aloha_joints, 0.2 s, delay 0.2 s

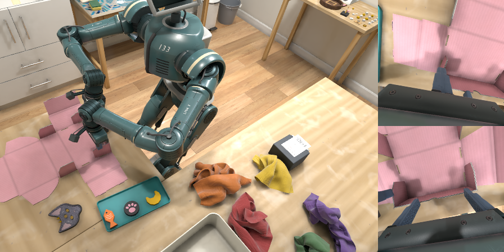R joints 79 21 -87 109 -111 93 -92, 416 -27 94, 19 -1 -98, -3 -100 0, 108. L joints 79 32 -86 99 -100 89 -114, 457 106 79, 1 -1 -100, -1 -100 1, 0. Torso joints 347. Base. Camera 639 759 985, -46 -45 -76, -78 62 10
[1.382, 0.552, -1.503, 1.721, -1.737, 1.555, -1.986, 0.00, 1.380, 0.371, -1.510, 1.895, -1.929, 1.618, -1.606, 0.98, 0.347, 0.000, 0.000, 0.000]

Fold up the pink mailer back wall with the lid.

[1.407, 0.559, -1.502, 1.708, -1.706, 1.568, -1.917, 0.12, 1.343, 0.368, -1.545, 1.874, -1.970, 1.579, -1.613, 0.98, 0.347, 0.000, 0.000, 0.000]
